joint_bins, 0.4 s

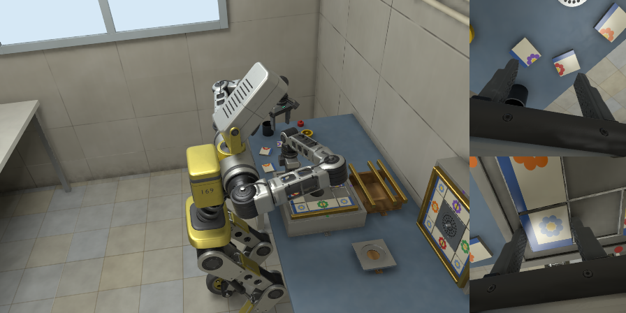R joints 100 -1 -96 107 97 -81 110, 279 80 92, 0 0 -100, -5 -100 0, 59. L joints 116 88 -100 122 99 -103 -31, 319 377 162, 0 0 -100, -91 -41 0, 74. Torso joints 322. Base. Camera -69 -1103 1161, 8 79 -61, 98 -16 -8

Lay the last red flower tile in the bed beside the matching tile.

130 129 130 129 130 126 128 163 128 130 129 130 128 128 135 171 128 128 128 128
